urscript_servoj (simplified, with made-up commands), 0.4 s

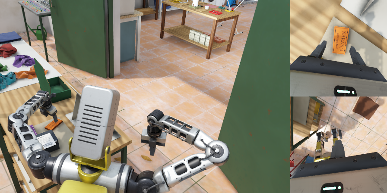R joints 150 59 -117 132 -52 91 66, 272 -210 244, 0 0 -100, 0 -100 0, 0. L joints 99 53 -110 52 -79 69 -24, 579 493 84, 25 4 -97, -34 -93 -12, 75. Torso joints 358. Base. Camera -575 -283 1114, 83 12 -55, 18 -98 6
right: servoj([2.6131, 1.0286, -2.0363, 2.3080, -0.8998, 1.5919, 1.1600])
right: rq_move(255)
left: servoj([1.7231, 0.9326, -1.9149, 0.9035, -1.3842, 1.1978, -0.4178])
left: rq_move(82)
set_torso([0.358])
set_base([0.000, 0.000, 0.0000])

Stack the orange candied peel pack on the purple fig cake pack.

left: servoj([1.7090, 0.9005, -1.9052, 0.8518, -1.3631, 1.2024, -0.3285])
set_base([0.000, 0.000, 0.0002])
